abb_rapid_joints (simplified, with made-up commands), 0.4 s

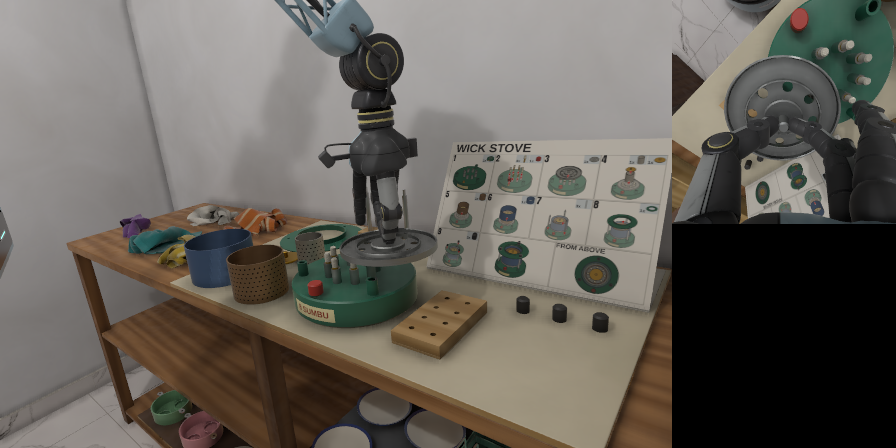R joints 3 39 -4 101 5 40 -75, 735 -74 181, 1 0 -100, 43 90 1, 9, tips 0 -18 175, 30 97 176, 0 15 177, -30 95 176. Torso joints 598. Camera 294 -673 419, 47 83 -28, 85 -52 -12
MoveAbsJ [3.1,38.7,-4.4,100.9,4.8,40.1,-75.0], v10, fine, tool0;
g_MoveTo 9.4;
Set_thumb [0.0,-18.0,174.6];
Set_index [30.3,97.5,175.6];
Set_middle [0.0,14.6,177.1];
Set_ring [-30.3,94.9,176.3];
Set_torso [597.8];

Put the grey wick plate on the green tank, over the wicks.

MoveAbsJ [-4.4,36.6,-4.2,103.3,5.0,40.2,-67.9], v300, fine, tool0;
g_MoveTo 0.0;
Set_thumb [0.0,0.6,166.3];
Set_index [30.3,97.1,175.8];
Set_middle [0.0,-13.5,163.0];
Set_ring [-30.3,94.5,176.5];
Set_torso [596.9];
